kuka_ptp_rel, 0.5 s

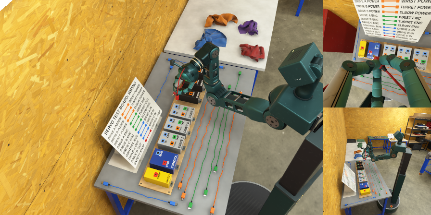R joints -4 61 111 80 -109 155, 503 200 480, 21 49 -85, 17 -87 -46, 2, tips 0 -1 147, 12 7 152, -12 7 152. Torso joints 706. Base. Camera -207 841 1556, 49 -38 -78, -66 -75 -5

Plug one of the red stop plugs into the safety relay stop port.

GRIP(4.8)
